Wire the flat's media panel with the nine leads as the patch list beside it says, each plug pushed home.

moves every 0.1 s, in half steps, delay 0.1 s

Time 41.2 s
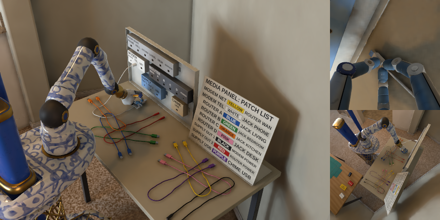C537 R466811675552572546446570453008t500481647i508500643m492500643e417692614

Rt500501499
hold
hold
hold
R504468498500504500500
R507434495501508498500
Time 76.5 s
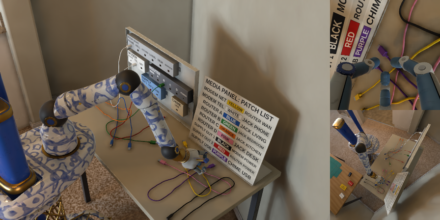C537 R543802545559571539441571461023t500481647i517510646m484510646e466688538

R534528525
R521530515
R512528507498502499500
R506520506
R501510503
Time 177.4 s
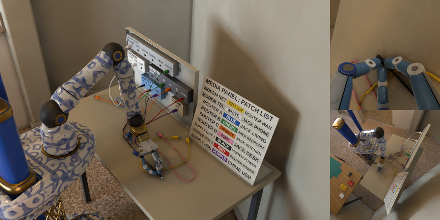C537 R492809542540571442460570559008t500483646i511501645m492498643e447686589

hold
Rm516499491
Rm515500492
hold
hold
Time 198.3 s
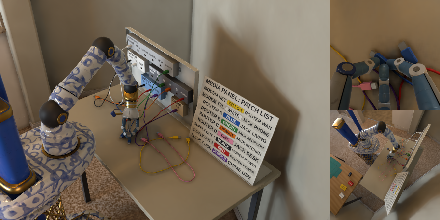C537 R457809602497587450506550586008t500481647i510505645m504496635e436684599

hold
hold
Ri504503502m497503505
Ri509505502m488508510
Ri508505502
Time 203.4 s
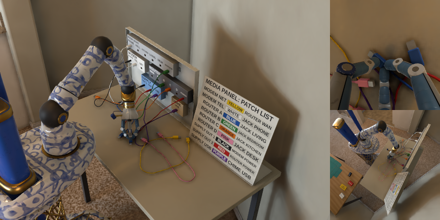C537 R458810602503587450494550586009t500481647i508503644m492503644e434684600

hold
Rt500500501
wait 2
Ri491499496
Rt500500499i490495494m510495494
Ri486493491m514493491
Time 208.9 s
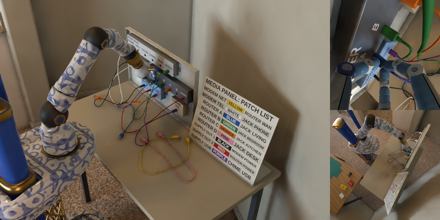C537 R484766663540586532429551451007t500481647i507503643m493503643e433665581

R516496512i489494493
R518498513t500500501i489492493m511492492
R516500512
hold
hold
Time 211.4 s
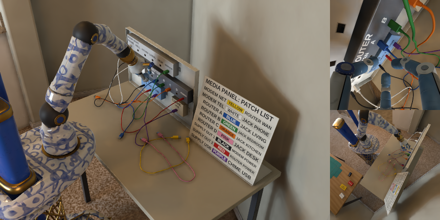C537 R475754659541580544436559451025t500479647i516511644m483512644e423654573

R417444452519486499500
R422452450518486501500t500501500
R446484438510474503500
R471524423502458504500
R508560426492448502500
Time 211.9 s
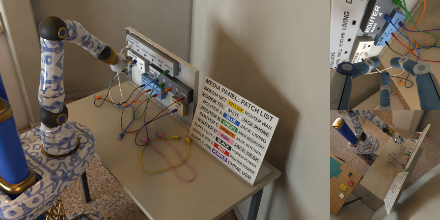C537 R455740646533571562445568452023t500481647i516510646m483510646e401643554

R540582440481442496500e565518540
R560588445478444490500e585528549
R567582440480446483500
R568568431487450479500
R566562423492452474500
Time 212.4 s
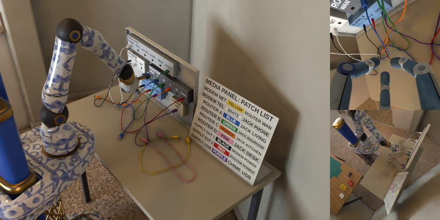C537 R464759628505579561481561423022t500481647i516510646m483510646e417648560

R562552413498456476500
R560542405504458477500
R560540405510458483500
R564544410510458490500
R575554439504458500500
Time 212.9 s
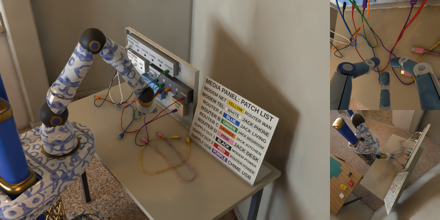C537 R481773604496578562528560425022t500481647i516510646m483510646e437657558

R583566472492460509500
R572574503486466513500
R555574520485476510500
R533564526489484507500
R513554526492486507500
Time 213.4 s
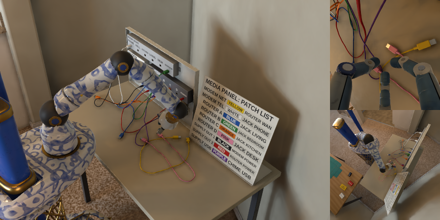C537 R499791597469580552547560435022t500481647i516510646m483510646e461683562

R503536518496492502500
R499514509498498499500
hold
hold
hold
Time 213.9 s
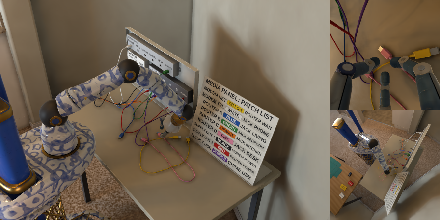C537 R500800600463581546550559436022t500481647i516510646m483510646e464693566

hold
hold
R502498501
hold
hold
Ri503501500m497502500
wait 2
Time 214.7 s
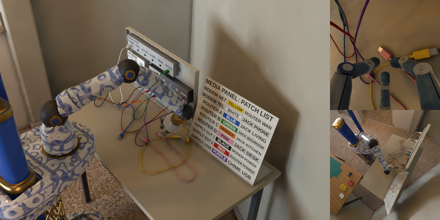C537 R500799601464581546550559436023t500481647i517510646m483510646e464692567

Ri502501500
hold
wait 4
R484512519
R472526537500502500500
R473536535
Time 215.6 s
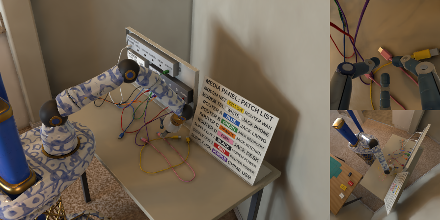C537 R499800602464581546550559436027t500481647i520511646m480512646e464692567

R482538522
R491530511
R495522504
R499512502
hold
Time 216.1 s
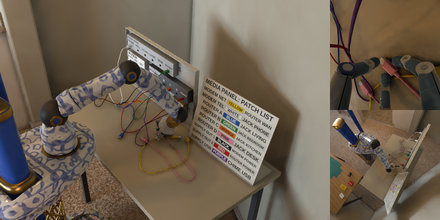C537 R495809608464581546549559436027t500481647i520511646m480512646e464697571

Ri500501501m500501501
Ri501502502m499502502
Ri493497501m507497501
Ri486493493m514493493
hold
Ri490495493m510495493
Ri491499496m509499496
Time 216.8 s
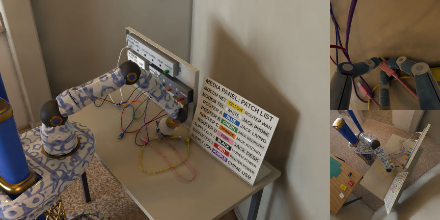C537 R495810608464581546550559436016t500481647i514505644m486505644e465697571

Ri491501497m509501497
hold
hold
Rm509499497
Ri491499496
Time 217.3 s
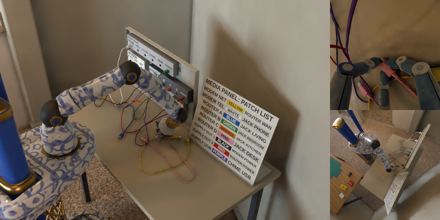C537 R495810608464581546550559436016t500481647i514506644m486506644e465697571

hold
hold
R495470493500510500500
R490440481502518501500
R488430456502526501500
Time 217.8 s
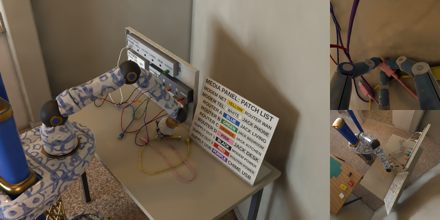C537 R495807608465581547548559434017t500481647i513506644m486506644e464694570

R490436437502534501500
R494454418502540501500
R499474407501544503500
R505490404502544504500
R511498402502546501500
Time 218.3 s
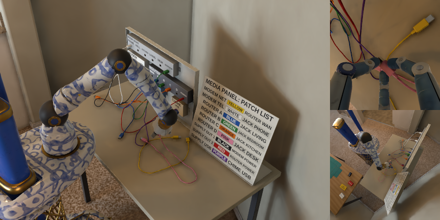C537 R493793589483580558523560423017t500481647i513506644m486506644e457676557

R517502403502548501500
R521504404502550501500
R528504408500554500500
R536504414499558502500
R545504427499560502500
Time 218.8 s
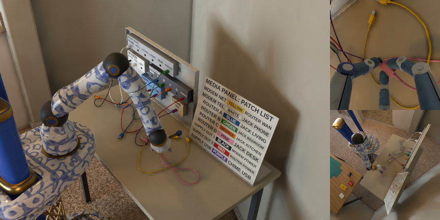C537 R500794561515579560481561424017t500481647i513506644m486506644e456672540

R553504436498560499500
R556504447498560499500
R559504454498562499500
R564504458497560501500
R565502459497562501500
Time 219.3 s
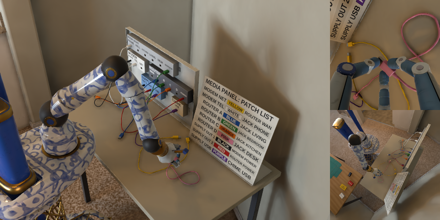C537 R514795545542579544445561443017t500481647i513506644m486506644e456672537

R565502459498562499500
R565504459498562499500
R566504458497562501500
R566504458499562502500
R566502458500562500500
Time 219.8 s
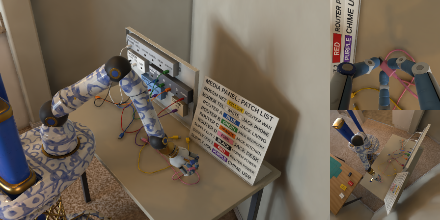C537 R532796532558580514422560482017t500481647i513506644m486506644e458675541

R566504458497562501500
R569504461497562501500
R568506463498560499500
R561520466498558499500
R552538477497552501500
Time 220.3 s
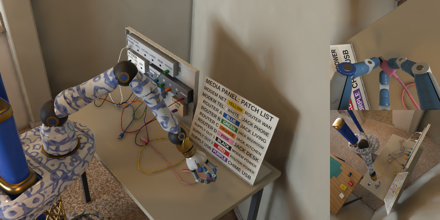C537 R550798519555581480424558528017t500481647i513506644m486506644e464685548

R532550493498538499500
R513552505498522499500
R503530506498510499500
R502510504
hold
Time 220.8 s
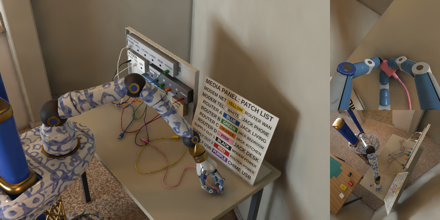C537 R557809515546581464436558550017t500481647i513506644m486506645e471701555

hold
Ri496500498m505500498
Ri506504499m494504499
hold
Ri506504499m494504499
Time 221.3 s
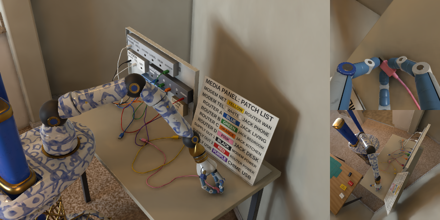C537 R557809515546581464436559550018t500481647i515506644m485507644e471702555

Ri507504500m493504500
Ri503502502m497502502
Ri500501503m500501503
hold
Ri498500502
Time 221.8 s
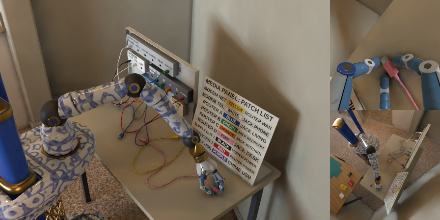C537 R557809516546581464436559549030t500481647i522511645m478512646e471702555

hold
Rm501500500
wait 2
R499470502502500501500
R491440508504500505500
R466440531509500512500
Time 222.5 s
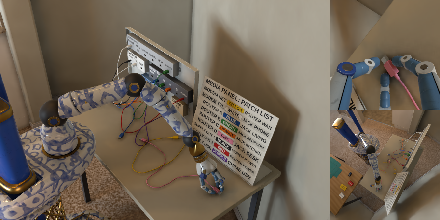C537 R557806516546581464436558550028t500481647i520511647m480511646e470700554

R442456556513498517500e467428493
R426472572516498521500
R419484580516498523500
R416490581516498523500
R415492583515498522500
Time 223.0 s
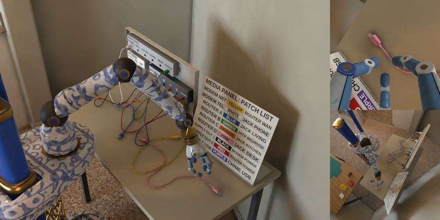C537 R541796531534591475428542555028t500481647i520511647m480511646e462681553

R413492582514498520500
R412492583512498516500
R413492582508498514500
R414492584506500510500
R413494582502500504500
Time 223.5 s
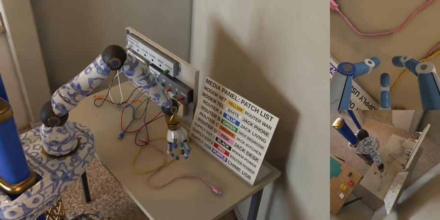C537 R517794554521597485422525557028t500481647i520511647m480511646e452670556

R410494584498498499500
R412492583496498495500
R412494583493498492500
R411494582490498490500e409492602
R410494584487500486500e395500606
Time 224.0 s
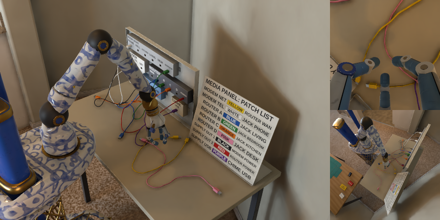C537 R494792576524596484422529555028t500481647i520511647m480511646e436663574

R412494583487500483500e386510596
R417498579487498483500e387518583
R424508571487498486500e400526569
R438520559490498490500e422534559
R468538532495498493500e460542549
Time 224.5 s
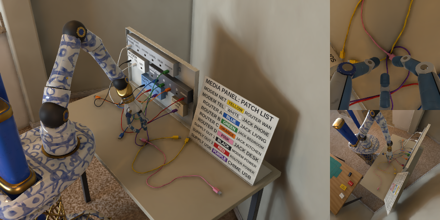C537 R471791598538589474427546550028t500481647i520511647m480511646e407666598

R493546508e491542539
R503532499500500500500
hold
hold
hold
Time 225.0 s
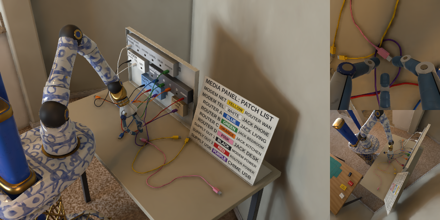C537 R468799602541587472428550549028t500481647i520511647m480511646e402674607

R520512489
R536526477
R535536479500502500500
R522536485
R509530492
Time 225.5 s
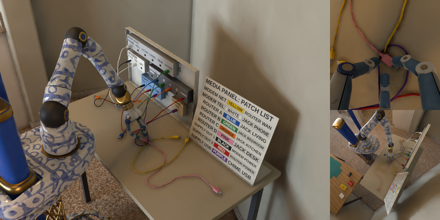C537 R473804598541587472428550549028t500481647i520511647m480511646e407678609

R505522496
R501512498
hold
hold
Ri499501500
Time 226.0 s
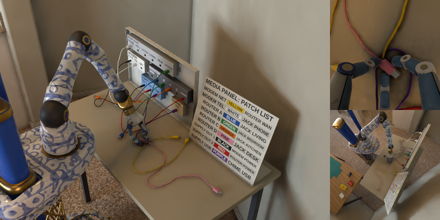C537 R475809597541587472429550549027t500481647i520511646m480511646e409683612

Ri499502501
R500502500
R502504501i499502501
R502504501i500503501
Ri501504501m500501501
Ri502506501
Ri503507501m500502502
Rt500496500i493499501m507497501
Ri488495497m514493493
hold
Rm510495493
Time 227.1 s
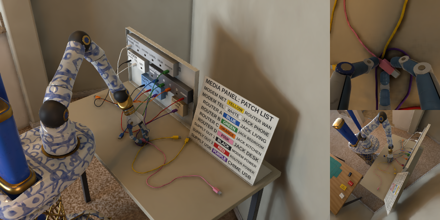C537 R475809597541587472429550549021t500478647i515509647m486508646e409683612

Ri493499497m508499496
Ri492500497m507501498
hold
Ri492499497m506501498
hold
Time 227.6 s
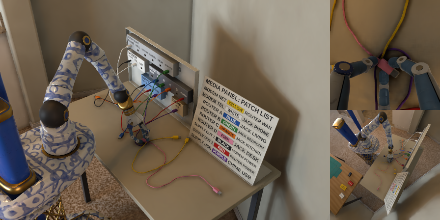C537 R475809597541587472429550549020t500477647i515507646m487505644e409684612

hold
hold
hold
hold
R501470498502504504500
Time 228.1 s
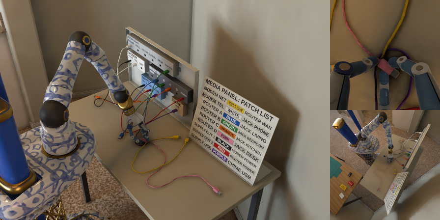C537 R475809597541587472429550549020t500477647i515507646m487505644e409684612

R504442493507510508500
R518434478509522512500
R532442461511532513500
R540464451501538503500
R542484448490542494500
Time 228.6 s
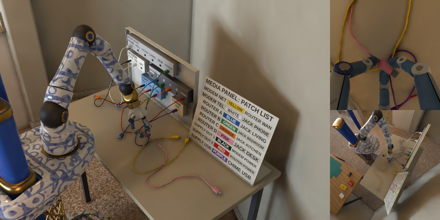C537 R478797593530591472434541563020t500477647i515507646m487506644e419670597

R540494459493544496500
R542496467502548501500
R541498473510550503500
R538498483510548503500
R534504485506546501500
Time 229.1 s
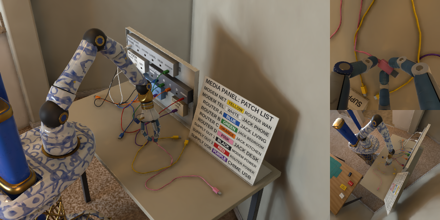C537 R489794582516591461467542585020t500477647i515507646m487506644e430673594

R531516486500548500500
R526532487491546499500
R519546490484540500500e533582535
R509554496484530500500
R502550501490516501500
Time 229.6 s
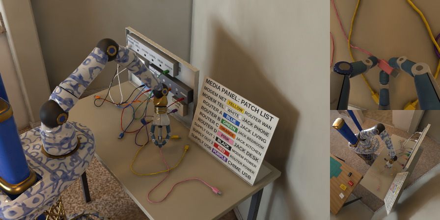C537 R496801578497589454505546589020t500477647i515507646m487506644e442686596

R500532500496506500500
hold
hold
hold
Ri497500499m502500499
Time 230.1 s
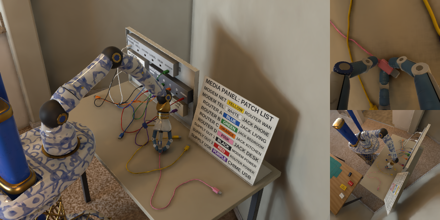C537 R496808578493586450512550586020t500477647i515507646m487506644e444695599

Ri508504500m494504499
Ri506504499m494504499
Ri506504499m494504499
Ri503502500m494504501
Ri500501501m497502503
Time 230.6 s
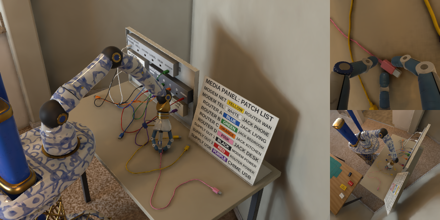C537 R496808578494587450512550586028t500477647i520511645m482509643e444695599

Ri499500501m499501503
hold
Rm502500501
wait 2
R476486481502494501500
R454472464504484500500
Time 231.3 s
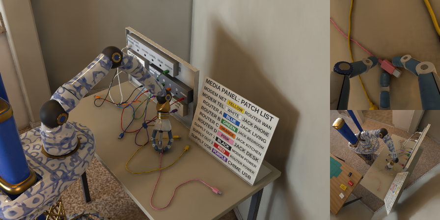C537 R496808578494587450512550586030t500477647i520511646m480511646e444695599

R452462459509466501500
R465462461511450502500
R489468475513442501500
R511474488516438505500
R525480493515436506500
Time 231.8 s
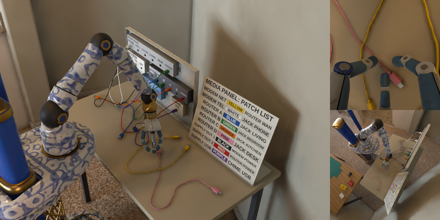C537 R488799569510591459480542589030t500477647i520511646m480511646e435675592

R530484496512436507500
R530486496510436506500
R530490496509436505500
R530492496504436505500
R530492496502434501500
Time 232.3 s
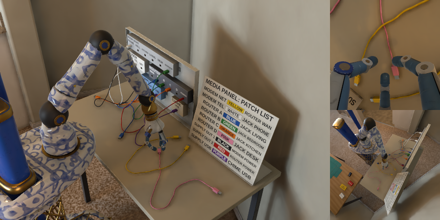C537 R495796568522595480429530563030t500477647i520511646m480511646e439666575

R530492496500434496500
R530494496500434493500
R530496496498436487500
R528496495500436484500
R525496496502436480500
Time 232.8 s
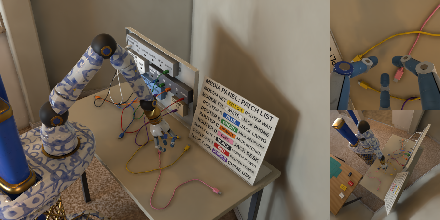C537 R504794568534594497406534509030t500477647i520511646m480511646e443664563

R528496495504440477500e509506496
R528498495508440474500e519512488
R529498494512440475500e529518473
R529498494514440476500
R529500494518440478500
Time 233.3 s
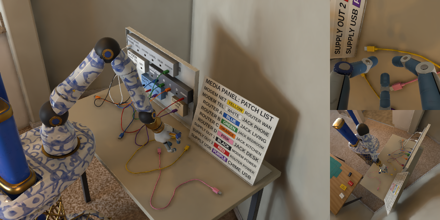C537 R512793568546585525425553459030t500477647i520511646m480511646e448666559

R528508495517446482500
R524518498515454486500
R519536504512466491500
R514546508507478495500
R508532507504490498500
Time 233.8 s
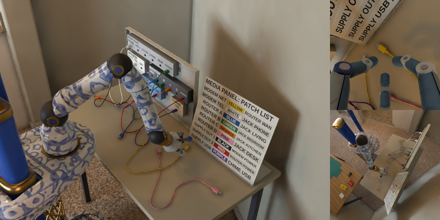C537 R518797569539573556459568440030t500477647i520511646m480511646e460678548

hold
R500502500500500500500
hold
R500500500
Rt500504499i496498500m503498500
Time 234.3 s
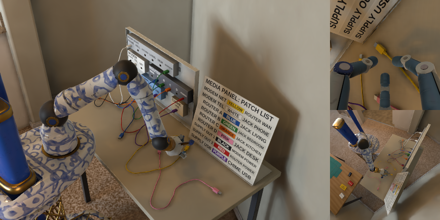C537 R519801570537572559462569439030t500477647i520511646m480511646e463683548

hold
hold
Rt500501500
hold
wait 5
R515510522500498500500
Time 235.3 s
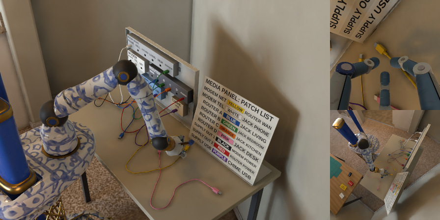C537 R519801570537572559462569439022t500480646i516509646m483510646e463683548

R527522541502496501500
R525530540500496500500
R519534527
R510530515
R505522507
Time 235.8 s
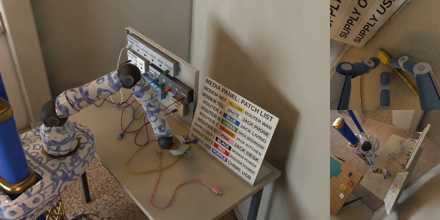C537 R524807577535572560464569438022t500480646i516509646m483510646e466690551

R501510503
R499506502500500500500i501502501m500502501
Ri502504502m499504502
R500504500i503507503m499506503
Ri492499500m508499500
Ri486495493m515494492
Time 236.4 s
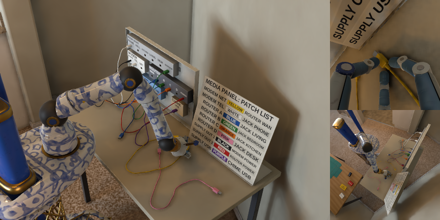C537 R525810578535572560464570438020t500480646i516507646m484507646e467692552

Ri487495493m514495492
Ri491496494m510496493
Ri493499497m508499496
hold
hold
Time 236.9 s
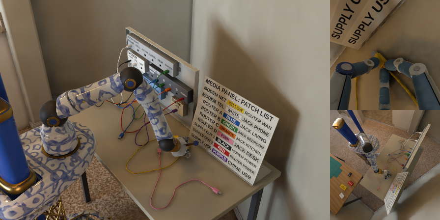C537 R525811578535572560464569438009t500480646i509503643m492503643e468693552

Rm509499495
Rm510498495
hold
hold
Ri486494491m513494491
